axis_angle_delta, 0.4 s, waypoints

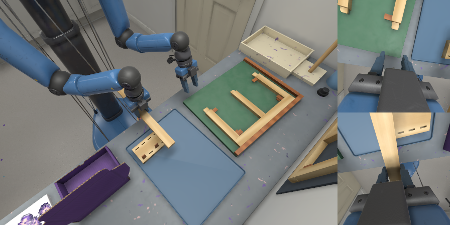R 429 57 122, 0 0 -100, 0 -100 0, 36. L 475 317 118, 37 0 -93, 0 -100 0, 48. Base. Camera 817 -85 776, -40 30 -86, 65 76 -4

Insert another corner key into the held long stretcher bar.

right position: 0.0 0.0 0.0; gripper: 2.6
left position: 0.0 0.0 0.0
base: -5.8 -6.4 -0.2
